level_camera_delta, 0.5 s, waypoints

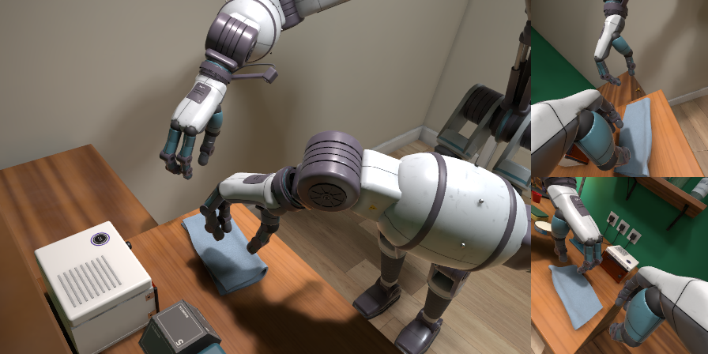R -96 505 682, -6 100 -6, -54 -9 -84, 37, tips 21 30 153, 30 87 155, 6 87 154. L 4 535 520, -12 99 -1, 85 10 -51, 41, tips 21 -28 153, 30 -89 154, 6 -89 154. Camera 1377, 6 61 79, 100 -9 0

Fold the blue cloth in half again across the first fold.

R469499524504498494508t500495500i500504499m500504500 L479496502499542490510t500506500i500494500m500494500
